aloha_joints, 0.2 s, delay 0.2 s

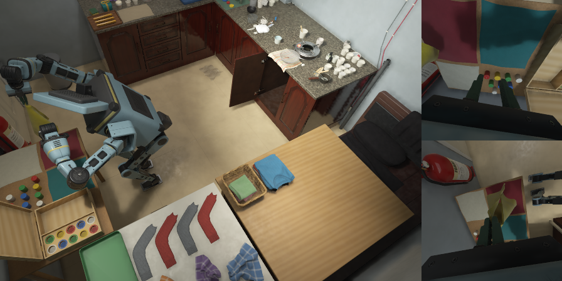R joints 162 20 -77 77 112 -116 -24, 487 -102 1173, 18 0 -98, -98 0 -18, 4. L joints 140 44 -73 122 95 -102 74, 463 170 990, 34 -2 -94, 8 100 1, 36. Torso joints 276. Base. Camera 36 1305 2361, -27 -49 -83, -89 45 3
[2.442, 0.762, -1.271, 2.133, 1.653, -1.787, 1.290, 0.33, 2.835, 0.345, -1.349, 1.343, 1.960, -2.018, -0.427, 0.04, 0.276, 0.000, 0.000, 0.000]

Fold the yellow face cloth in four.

[2.446, 0.766, -1.266, 2.144, 1.658, -1.789, 1.298, 0.33, 2.840, 0.347, -1.346, 1.352, 1.967, -2.020, -0.417, 0.00, 0.276, -0.014, 0.001, 0.006]
